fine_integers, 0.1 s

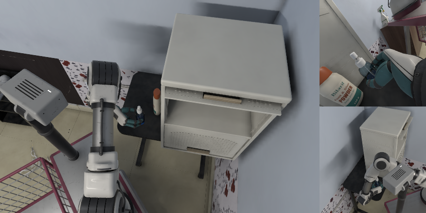R 589 233 805, 86 -32 -41, -35 -94 0, 37, tips 15 20 124, 23 72 125, 6 72 125, -10 40 61. Camera 381 -267 1813, 28 42 -86, 83 -56 0
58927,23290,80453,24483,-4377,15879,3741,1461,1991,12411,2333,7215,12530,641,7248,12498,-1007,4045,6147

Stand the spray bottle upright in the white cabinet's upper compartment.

57986,21162,84913,24431,-4470,15831,2244,1731,4851,11607,2180,5757,12205,603,5877,12087,-1007,4145,5847
